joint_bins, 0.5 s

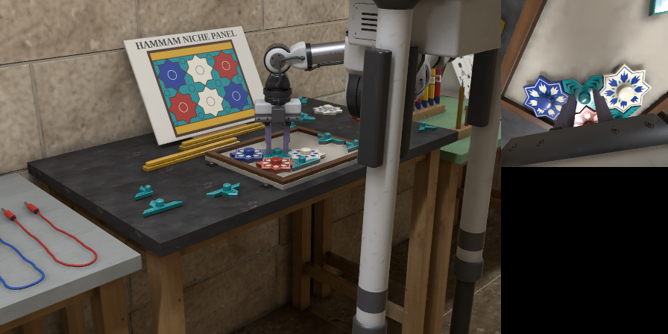R joints 78 97 -93 125 -86 83 -93, 622 -105 37, 1 0 -100, -64 -77 -1, 31. Torso joints 618. Base. Camera -408 869 504, 71 -61 -34, -66 -75 -2

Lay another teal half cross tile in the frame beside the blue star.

123 136 141 136 141 133 146 72 128 128 128 128
